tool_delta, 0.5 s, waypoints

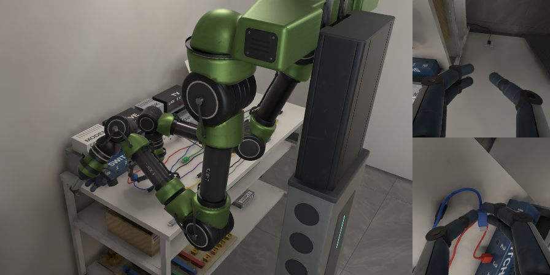R -222 931 1263, -52 85 -9, -85 -52 1, 7, tips 0 -13 144, 12 9 146, -12 14 147. L -329 792 1012, -35 90 25, -58 0 -82, 24, tips 0 21 145, 12 -20 147, -12 -20 147. Base. Camera 1764, 2 51 86, 100 -3 0

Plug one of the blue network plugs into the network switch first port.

R484508505523510449493t500518492i500486494m500483493 L500500500500500500501t500500500i500500500m500500500 B500500500
